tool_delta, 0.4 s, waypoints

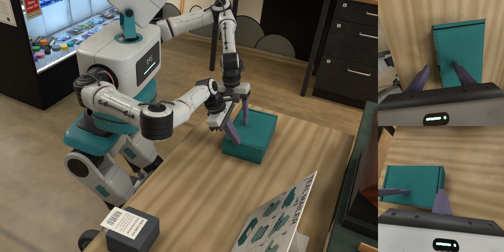R 208 852 1060, 50 87 2, -41 25 -88, 0. L 216 862 1201, 17 98 -7, 90 -18 -40, 78. Base. Camera 939, 2 60 80, 100 -4 0

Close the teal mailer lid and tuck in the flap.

R509507469499500499501 L506513467501500500499 B500500500
